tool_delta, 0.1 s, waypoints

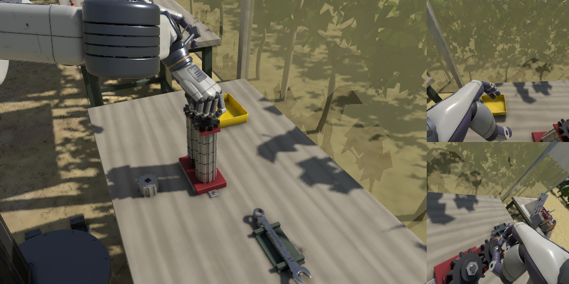R -14 460 699, 0 100 0, 85 0 -53, 5, tips 19 33 106, 18 60 108, 6 45 63, -10 43 56, -22 42 51. L -89 385 961, 36 82 -45, -78 0 -62, 72, tips 15 -3 124, 24 -90 125, 6 -90 125, -10 -40 66, -21 -39 60. Base. Camera 677, 1 61 79, 100 -1 0

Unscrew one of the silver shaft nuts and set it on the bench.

R502502501500500442495t500518489i505480487m500500500r500500500l501500500 L500500501500500500501t500500500i499500500m500501500r500500498l500500500 B500500500
